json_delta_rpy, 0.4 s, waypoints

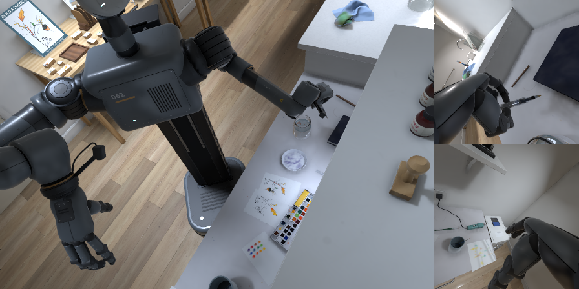R 494 -107 1258, 0 0 -100, 100 0 0, 96, tips 17 -13 122, 29 106 123, 6 107 125, -18 107 121. L 14 578 867, -26 -6 -96, 43 -90 -6, 1, tips 17 -33 108, 25 -57 109, 6 -44 69, -13 -41 62. Base. Camera 710 230 1796, -56 -9 -82, 17 96 -22

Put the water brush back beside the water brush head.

{"right": {"position": {"x": 0.0, "y": -0.1, "z": -0.1}}, "left": {"position": {"x": -49.3, "y": 12.7, "z": -53.5}, "rotation": {"roll": 3.0, "pitch": -5.6, "yaw": 24.6}, "grip": 0.00, "thumb": {"thumb_x": 0.7, "thumb_y": -2.3, "thumb_z": -0.9}, "index": {"index_x": 0.1, "index_y": 2.0, "index_z": -0.9}, "middle": {"middle_x": 0.0, "middle_y": 0.0, "middle_z": 0.7}, "ring": {"ring_x": 0.1, "ring_y": -0.1, "ring_z": 0.2}}, "base": {"forward": -0.1, "left": 0.1, "turn_left": 0.0}}
